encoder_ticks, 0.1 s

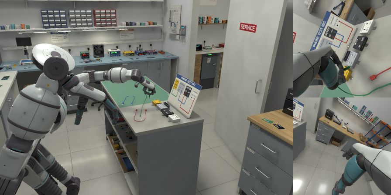R joints 8 83 77 116 97 -113 21, 386 -557 1402, 0 0 -100, 100 0 0, 119, tips 21 -14 152, 30 130 154, 6 130 155. L joints 87 74 -60 101 50 -66 15, 758 573 1056, 7 42 -91, -99 13 -2, 0, tips 24 -46 134, 28 -65 136, 9 -56 79. Torso joints 472. Base. Camera 488 -1377 1825, 11 92 -38, 99 -12 0
2134,2988,2922,3373,3149,767,2287,119,21,-14,152,30,130,154,6,130,155,3043,2891,1369,3195,2619,1302,2216,0,24,-46,134,28,-65,136,9,-56,79,472,0,0,2048

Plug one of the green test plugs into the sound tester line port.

2134,2988,2921,3373,3149,767,2287,119,21,-14,152,30,130,154,6,130,155,3050,2881,1353,3206,2474,1264,2199,0,26,-59,127,30,-53,128,9,-56,79,472,0,0,2048
